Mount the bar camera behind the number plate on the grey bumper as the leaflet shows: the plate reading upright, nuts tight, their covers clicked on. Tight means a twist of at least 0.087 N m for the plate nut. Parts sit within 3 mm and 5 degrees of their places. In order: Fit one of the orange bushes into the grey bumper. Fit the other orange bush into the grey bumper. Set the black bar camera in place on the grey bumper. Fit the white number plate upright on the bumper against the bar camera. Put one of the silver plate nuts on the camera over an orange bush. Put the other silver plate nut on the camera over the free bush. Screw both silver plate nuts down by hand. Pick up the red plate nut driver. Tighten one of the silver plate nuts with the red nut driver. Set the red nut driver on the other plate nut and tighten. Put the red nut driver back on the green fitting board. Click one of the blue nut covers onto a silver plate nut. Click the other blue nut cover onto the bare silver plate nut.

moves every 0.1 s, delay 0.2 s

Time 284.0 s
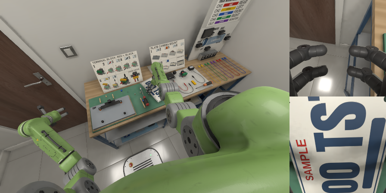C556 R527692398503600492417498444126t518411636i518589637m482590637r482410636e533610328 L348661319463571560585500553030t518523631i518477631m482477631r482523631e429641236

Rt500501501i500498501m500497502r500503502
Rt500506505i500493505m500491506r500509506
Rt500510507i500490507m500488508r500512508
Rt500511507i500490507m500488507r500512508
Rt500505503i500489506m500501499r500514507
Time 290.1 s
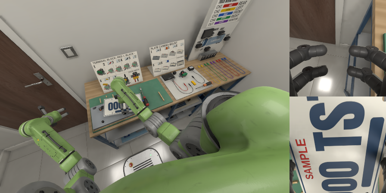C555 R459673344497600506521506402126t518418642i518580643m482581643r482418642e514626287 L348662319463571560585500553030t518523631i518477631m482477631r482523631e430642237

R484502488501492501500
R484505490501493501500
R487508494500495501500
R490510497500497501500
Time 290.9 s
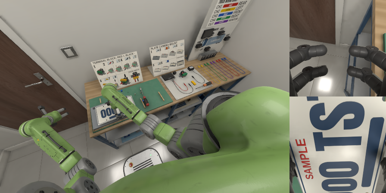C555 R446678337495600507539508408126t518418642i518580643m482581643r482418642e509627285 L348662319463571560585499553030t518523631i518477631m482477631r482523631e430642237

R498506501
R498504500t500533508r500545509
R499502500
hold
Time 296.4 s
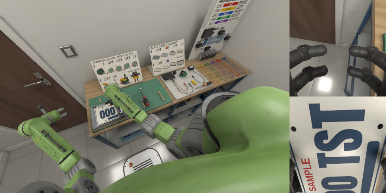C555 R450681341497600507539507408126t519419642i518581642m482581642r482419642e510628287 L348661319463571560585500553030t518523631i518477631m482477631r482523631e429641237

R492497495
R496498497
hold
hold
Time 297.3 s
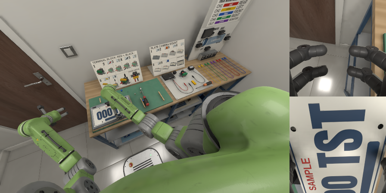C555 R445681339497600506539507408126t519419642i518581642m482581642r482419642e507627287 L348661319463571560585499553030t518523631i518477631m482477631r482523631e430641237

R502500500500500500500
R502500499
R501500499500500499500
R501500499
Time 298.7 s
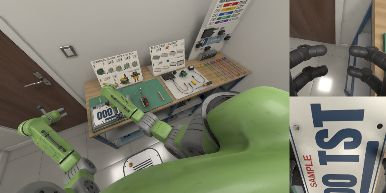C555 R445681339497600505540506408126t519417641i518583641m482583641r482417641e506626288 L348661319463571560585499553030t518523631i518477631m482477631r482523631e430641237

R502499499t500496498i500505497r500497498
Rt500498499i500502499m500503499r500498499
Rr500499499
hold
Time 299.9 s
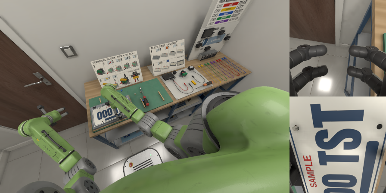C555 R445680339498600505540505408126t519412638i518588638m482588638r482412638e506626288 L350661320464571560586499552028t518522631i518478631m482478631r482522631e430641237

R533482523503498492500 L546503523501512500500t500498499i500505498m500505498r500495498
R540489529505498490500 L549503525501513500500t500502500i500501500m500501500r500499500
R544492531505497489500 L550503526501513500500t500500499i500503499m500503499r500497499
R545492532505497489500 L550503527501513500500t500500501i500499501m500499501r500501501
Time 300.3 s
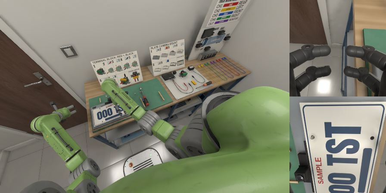C555 R452672345503600508542506410126t519412638i518588638m482588638r482412638e508623290 L364663328472571565592499540019t518518630i518483630m482483630r482517630e435643236

R545492532506497489500 L550504526501513499500
R544493531506497488500 L550504526501514499500t500499501
R544492531506497488500 L550503525501514499500
R544492531506497489500 L550503526501513500500
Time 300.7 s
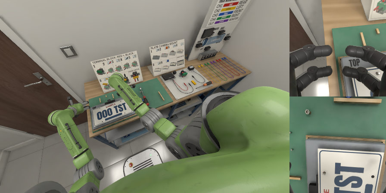C555 R471669358517597516547506412126t519412638i518588638m482588638r482412638e511623293 L385665339484570570597499523018t518518630i518484630m482484630r482516630e439643236

R544492531506497489500 L550503526501513500500
R544492531506497489500 L550504526501514499500
R544492531506497489500 L550504525501514499500
R544493531506497488500 L551504525501513499500
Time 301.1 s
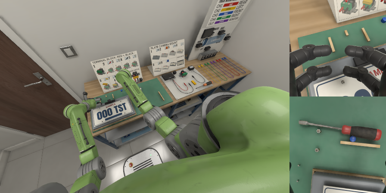C555 R489666372531592524551505414126t519412638i518588638m482588638r482412638e514625296 L406666350497569572600499505018t518517631i518483630m482483630r482516631e441643239

R543492531507496488500 L550503525501513499500
R542492530507496489500 L550504525501514499500
R538493527506497490500 L550504525501514500500
R534494524505498491500 L550503525501513500500
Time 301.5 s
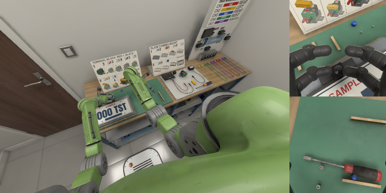C555 R507663385544584532556502417126t519412638i518588638m482588638r482412638e517626300 L427668361512569572599498486018t518517631i518483630m482483630r482516631e443642244

R529495521505498493500 L549503525501513499500
R524495518504498494500 L549504525501513499500
R519496513503498495500 L549504524502513499500
R514497509503498496500 L547504523502513500500
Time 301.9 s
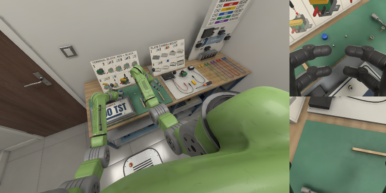C556 R521660396553576538559500419126t519412638i518588638m482588638r482412638e521627302 L447670372525568569595498467018t518517631i518483630m482483630r482516631e445639253

R509497505 L542507521502512500500
L536510518502510499500
L528512513502508499500
R499499498500500499500 L522512510502507499500
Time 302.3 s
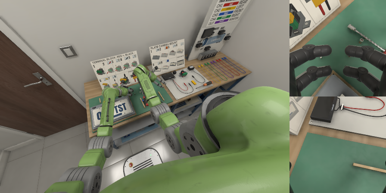C556 R528659400556572542560500420126t519412638i518588638m482588638r482412638e522627303 L467673382537567564587499451018t518517631i518483630m482483630r482516631e448635264

L516511507502506499500
L512508505502504500500
R499499499 L506504502
hold
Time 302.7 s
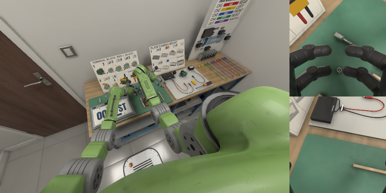C556 R528659400556571542560499420126t519412638i518588638m482588638r482412638e522627303 L478678387545565562581499442018t518517631i518483630m482483630r482516631e450632270

hold
hold
hold
hold
R498498498
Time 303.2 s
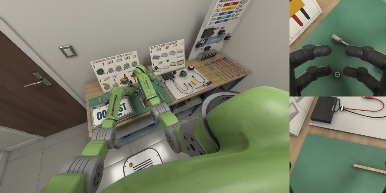C556 R528659400556571542560499420126t519412638i518588638m482588638r482412638e522627303 L479679388545564562581500441018t518517631i518483630m482483630r482516631e450631272

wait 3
Rt500501500r500501500
Rt500504502i500497502m500497502r500504502
Rt500508506i500492506m500492506r500508506
Rt500511508i500488508m500488508r500511508
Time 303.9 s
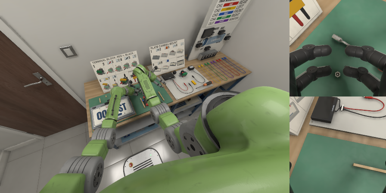C556 R527659400556571542560499420126t519413638i518588638m482588638r482413638e522627303 L479679388545564562581500441018t518517631i518483630m482483630r482516631e450631272

Rt500510507i500489507m500489507r500511507
Rr500508504
Rt500503501m500496502
hold
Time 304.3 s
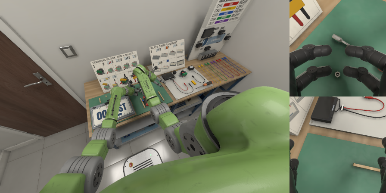C556 R527659400556571542560499420126t519424646i518576646m482577645r482423646e522627303 L479679388545564562581500441018t518517631i518483630m482483630r482516631e450631272

hold
Rt500505500i500495500m500494500r500505500 L500506498
Rt500511500i500489500m500489500r500511500 L500514498
Rt500511500i500489500m500488500r500512500 L500518497
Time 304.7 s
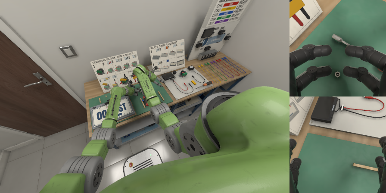C556 R527659400556571542560499420126t519426647i518574647m482574647r482426647e522627303 L479679388545564562581500441018t518517631i518483630m482483630r482516631e450631272

Rt500509500i500490500m500489500r500511500 L500516498
Rt500506500i500490500m500489500r500511500 L500513498
Rt500506500i500490500m500489500r500511500 L500509498
Rt500506500i500490500m500489500r500511500 L500504498
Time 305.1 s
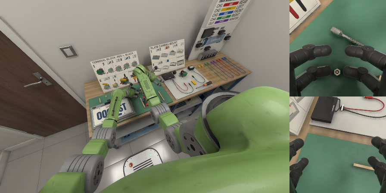C556 R527659400556571542560499420105t519439647i518561647m482560647r482440647e522627303 L480686387545564562581500441018t518517631i518483630m482483630r482516631e450631272

Rt500506499i500490499m500489498r500511498
Rt500507500i500490498m500488494r500511494
Rt500508500i500489493m500488489r500512489 Lt500497500i500502500m500503500r500497500
Rt500509499i500488487m500487486r500513486 Lt500495500i500505500m500505500r500495500
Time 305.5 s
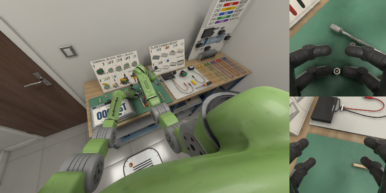C556 R527659400556571542560499420085t519447647i518548647m482546646r482454646e522627303 L480688387545564562581500441018t518517631i518483630m482483630r482516631e451631273

Rt500509495i500488486m500489489r500511489 Lt500495500r500495500
Rt500509491i500489490m500490494r500510494 Lt500496500i500505500m500505500r500495500
Rt500509488i500490495m500491498r500510498 Lt500497500i500505500m500505500r500495500
Rt500511489i500490499m500490500r500511500 Lt500497500i500505500m500500499r500500499
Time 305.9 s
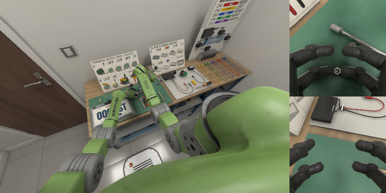C556 R527659400556571542560499420057t519459644i518532633m482529631r482470631e522627303 L480688387545564562581500441009t518512631i518487630m482487631r482512631e451631273

Rt500510493i500495500m500495500r500505500 Lt500496500i500505500m500499499r500500499
Rt500508496i500495500m500495500r500504500 L500499499t500496500i500505500
Rt500508499i500495500r500502500 Lt500496500
Lt500500499i500501499m500502499r500498499
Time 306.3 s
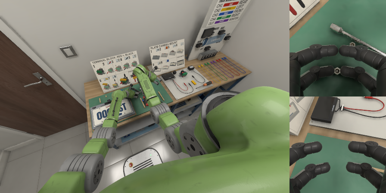C556 R527659400556571542560499420036t519470632i518523631m482521631r482480631e522627303 L480688387545564562581500441000t518509631i518492630m482488631r482512631e451631273

Rt500505500 Lt500500498i500502497m500504498r500496498
Rt500504500 Li500502497
Rt500500499i500498499m500498499r500502499 Lt500498499i500503499m500504499
Rt500502498i500495498m500495498r500505498
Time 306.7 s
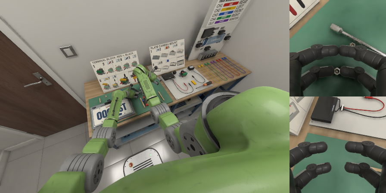C556 R527659400556571542560499420023t519479631i518518631m482518630r482482631e522627303 L480688387545564562581500441000t518508630i518494630m482488630r482511630e451631273

Rt500501500i500499500m500499500r500501500
Rt500502501i500501501m500502501r500499501
Ri500503501
Rt500501500
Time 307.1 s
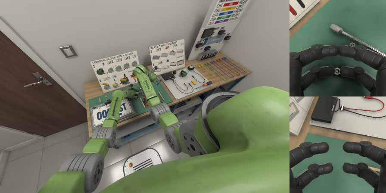C556 R527659400556571542560499420018t519481630i518516630m482515630r482484630e522627303 L480688387545564562581500441000t518507630i518494630m482488630r482511630e451631273

Rr500499500 L499498498
hold
hold
hold
L500492499
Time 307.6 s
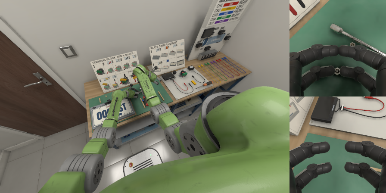C556 R527659400556571542560499420020t519482631i518518631m482518631r482482631e522627303 L479688387545564562581500441000t518507630i518494630m482488630r482511630e451631272

L500483498
L497471497
L493465494500498500500
L482462487500494500500
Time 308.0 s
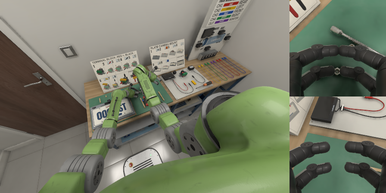C556 R527659400556571542560499420020t519482630i518518631m482518631r482482631e522627303 L479685387545564562581500441000t518507630i518494630m482488630r482511630e451631272

L471465479499490500500
Re499498502 L460475472498487500500e493516471
Re499503502 L454486469499485500500e495510484
Re499503502 L452495467499485500500e493516466
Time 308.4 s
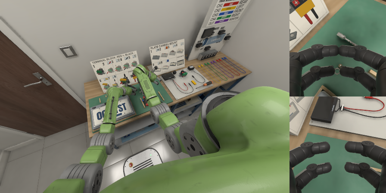C556 R527659400556571542560499420020t519482630i518518631m482518631r482482631e522627303 L473671382540565565585500447000t518507630i518494630m482488630r482511630e449634264

L452498468501485500500
L452501466500485500500
L452500467500485500500
L452500467500485501500
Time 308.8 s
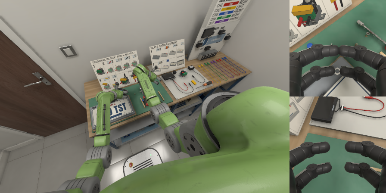C556 R528658400556571542560499420020t519482630i518518631m482518631r482482631e522627304 L453667370526565571594499466000t518507630i518494630m482488630r482511630e446640250

L452501467500485501500
L452501468500485500500
L453502468500486500500
L458504471500487501500
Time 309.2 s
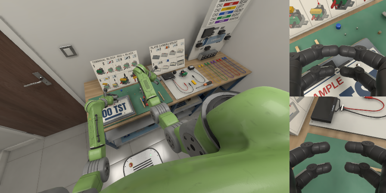C555 R527658400556571542560499420020t519482630i518518631m482518631r482482631e522627304 L433667357511565575599500486000t518507630i518494630m482488630r482511630e446643237

L464508475500488501500
L471511479501490500500
L476512483501492500500
L482510487501493500500
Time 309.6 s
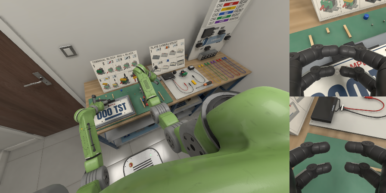C555 R527658400556571542560499420020t519482630i518518631m482518631r482482631e522627304 L416669346497565576600500504000t518507630i518494630m482488630r482511630e447644229

L488507491501495501500
L494504494
L498502497500499500500
hold
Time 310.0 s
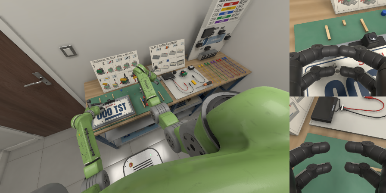C555 R527658400556571542560499420020t519482630i518518631m482518631r482482631e522627304 L408673340490564576599499514000t518507630i518494630m482488630r482511630e448645225

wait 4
Lt500499499
hold
hold
L500502505
L500504511t500498499
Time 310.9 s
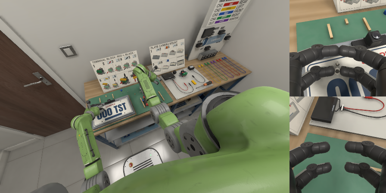C555 R527658400556571542560499420020t519482630i518518631m482518631r482482631e522627304 L407673340489564576599499514000t518508630i518495630m482488630r482511630e448645224

L500504512
L499503508
L500502503
L500502500t500499499
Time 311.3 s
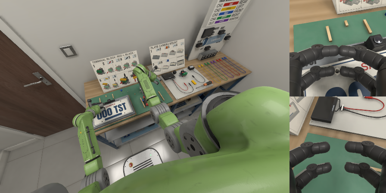C555 R527658400556571542560499420020t519482630i518518631m482518631r482482631e522627304 L407675344489564576599499514000t518508630i518495630m482488630r482511630e447645227

L501503498
L500503499
hold
L500502499
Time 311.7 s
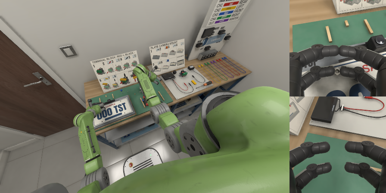C555 R527658400556571542560499420020t519482630i518518631m482518631r482482631e522627304 L407676344489564576599499515000t518508630i518495630m482488630r482511630e447645228

hold
L501502499t500498499
hold
hold
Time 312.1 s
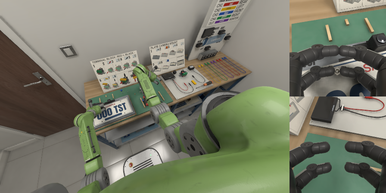C556 R527658400556571542560499420020t519482630i518518631m482518631r482482631e522627304 L407677344489564576599499515000t518508630i518495630m482488630r482511630e447645227

hold
Lt500500499i500501499m500502499
Lt500504500i500495500m500499499r500501500
Lt500508501i500490500m500496500r500505500
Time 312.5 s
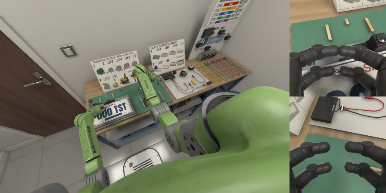C555 R527658400556571542560499420020t519482630i518518631m482518631r482482631e522627304 L407678345489564576599499514000t518508630i518495630m482488630r482511630e447645228

L500499499t500508501i500489500m500495500r500506500
hold
Li500496501
hold
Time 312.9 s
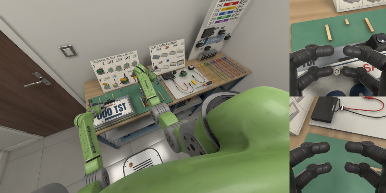C555 R527658400556571542560499420020t519482630i518518631m482518631r482482631e522627304 L407678345489564576599499514014t518515631i518486630m482484630r482515630e447645228

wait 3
R493504497t500501500i500499500m500499500r500501500
R484510495
R474516493500499501500
R467519492500498501500
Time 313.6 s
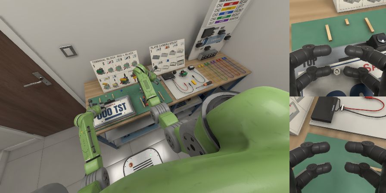C555 R526658400556571542560499420020t519482630i518518631m482518631r482482631e521627304 L407678345489564576599499514018t518517631i518483631m482483631r482517630e447645228

R462523490
R459524490500498500500
R461524490
R465521491500498501500
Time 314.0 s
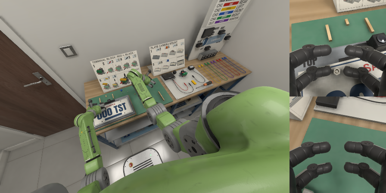C555 R514666398555571543562500421018t519483630i518517631m482517630r482483631e517627303 L407678345489564576599499515018t518517631i518483631m482483631r482517630e447645228

R471517492
R476514493
R482511494499499501500
R487508496
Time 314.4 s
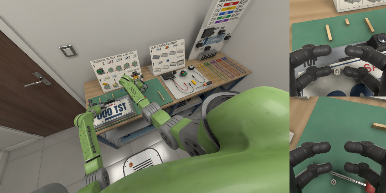C555 R499676394554571544563500423018t519483630i518517631m482517630r482483631e510626304 L407678345489564576599499515018t518517631i518483631m482483631r482517630e447645228

R493504498
hold
hold
hold
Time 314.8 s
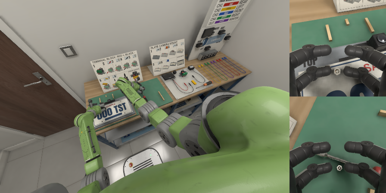C555 R493679393554572544564499423018t519483630i518517631m482517630r482483631e506624304 L407678345489564576599499515018t518517631i518483631m482483631r482517630e447645228

R501499499
hold
R501499499
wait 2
R503507499501500500500
R503514498
R503517498
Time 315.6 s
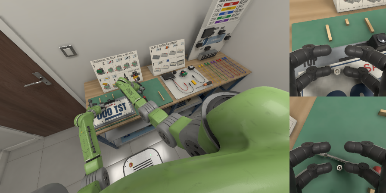C555 R493680393553572544564499423018t519483630i518517631m482517630r482483631e506624304 L407678345489564576599499514018t518517631i518483631m482483631r482517630e447645228

R501514499
R501512499
R501510499
hold
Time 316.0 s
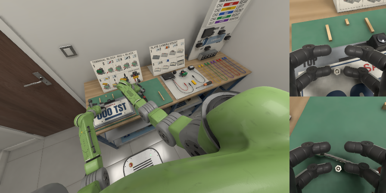C555 R494686393554572544564500423018t519483630i518517631m482517630r482483631e506625305 L407678345489564576599499514018t518517631i518483631m482483631r482517630e447645228

R502504498
hold
Rt500502500i500497500m500498501r500503500
Rt500504500i500495500m500496501r500505500
Rt500504500i500495500r500505500
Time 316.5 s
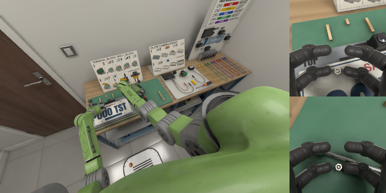C555 R493688393554572544564500423018t519483630i518517631m482516630r482483631e506624306 L407678345489564576599499514018t518517631i518483631m482483631r482517630e447646228

Rt500504500i500495500m500495500r500505500
Rt500503500i500495500m500495500r500505500
R500498499t500503500i500495500m500499500r500501500
Rt500504500i500495500r500500499
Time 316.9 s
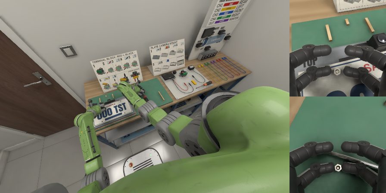C556 R494688392554572544564500423009t519487630i518512631m482512631r482488631e506624305 L407678345489564576599499514018t518517631i518483631m482483631r482517630e447645228

Rt500504500i500495500m500501499
Rt500504500m500500499r500500499
Rt500504500
Rt500500499i500498498m500497499r500503499
